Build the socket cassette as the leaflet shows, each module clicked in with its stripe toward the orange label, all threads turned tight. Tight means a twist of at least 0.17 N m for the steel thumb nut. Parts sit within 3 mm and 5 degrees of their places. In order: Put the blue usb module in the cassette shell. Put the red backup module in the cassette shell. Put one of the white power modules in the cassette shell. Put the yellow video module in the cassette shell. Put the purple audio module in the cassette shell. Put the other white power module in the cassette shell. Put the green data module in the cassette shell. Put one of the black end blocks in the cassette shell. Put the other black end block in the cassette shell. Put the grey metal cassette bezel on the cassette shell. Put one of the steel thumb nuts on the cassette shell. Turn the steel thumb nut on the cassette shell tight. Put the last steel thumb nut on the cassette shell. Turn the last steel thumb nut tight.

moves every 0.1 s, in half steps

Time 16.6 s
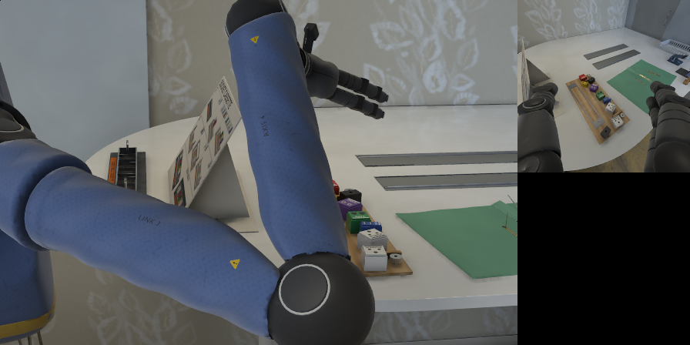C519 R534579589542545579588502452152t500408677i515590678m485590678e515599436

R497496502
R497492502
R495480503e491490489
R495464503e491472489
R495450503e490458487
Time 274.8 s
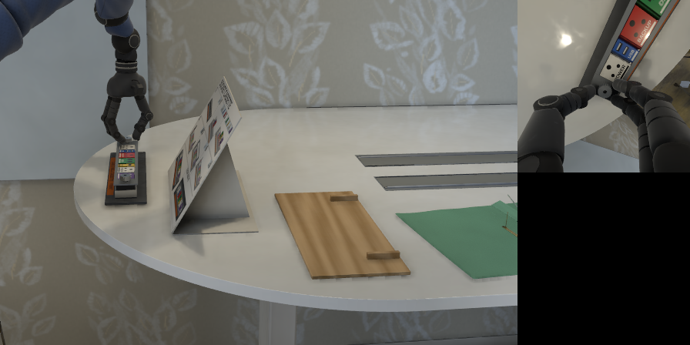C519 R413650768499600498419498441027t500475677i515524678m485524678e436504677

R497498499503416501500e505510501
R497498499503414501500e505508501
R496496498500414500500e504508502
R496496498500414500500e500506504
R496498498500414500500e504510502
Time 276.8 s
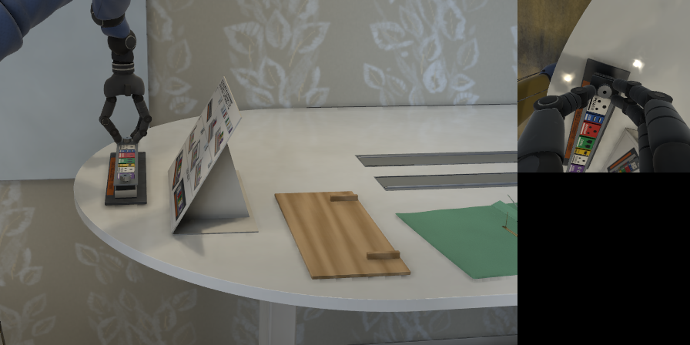C519 R412650768501600500593499537027t500475677i515524678m485524678e436503677

hold
R497498499500502500500t500503500i500497500m500497500
R497500499500506500500t500505500i500494500m500494500
R497500499502512499500t500505500
R499498498502520499500t500505500i500494500m500494500
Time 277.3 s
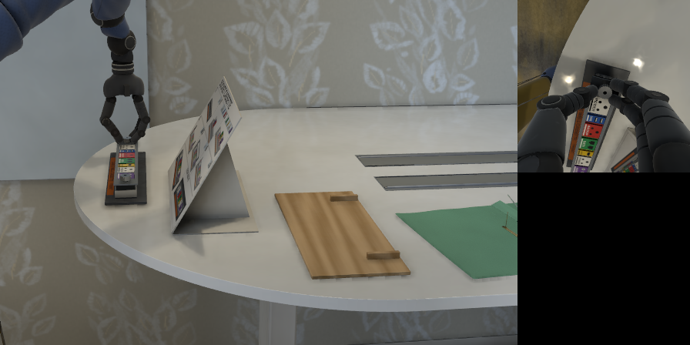C519 R412650768502600501595498531018t500479677i515519678m485519679e436504677

R499498498500540500500t500501500i500494500m500494500
R497498499500564500500i500494500m500499500
R498498501500586500500t500511496i500493497m500492497
R498498501500600500500t500521491i500487493m500485493
R497498499500606500500t500529486i500482491m500479490
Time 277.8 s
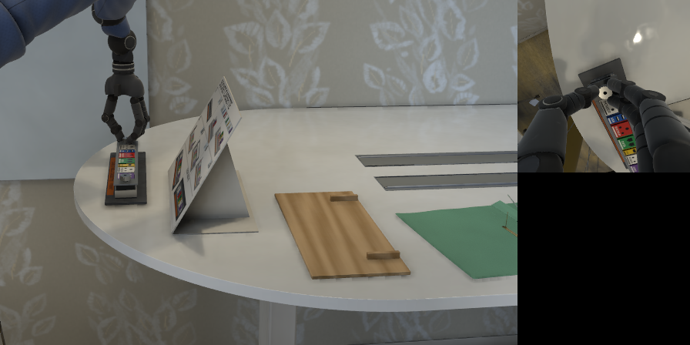C519 R412651768501600500592499461012t500481676i515514677m485517678e443512676

R499496498499606498500t500527487
R499496498499606498500m500478490
R499496498499606498500m500479491
R499496498500606500500
R499494498500606500500
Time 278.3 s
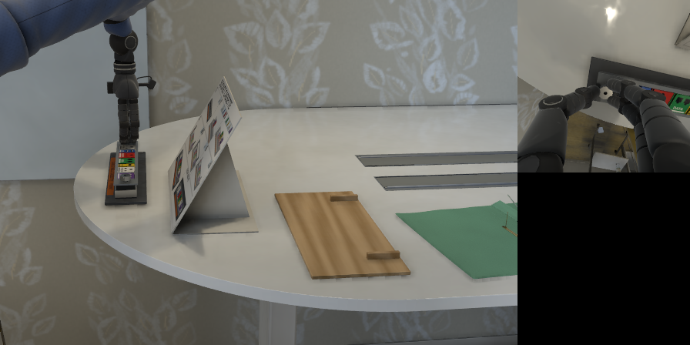C519 R413651769500600499519499402011t500482676i515514677m485517678e451526675

R498494497500604500500
R498496497499604498500
R498494497499602498500
R496494498500602500500
R496494498500602500500e516538495
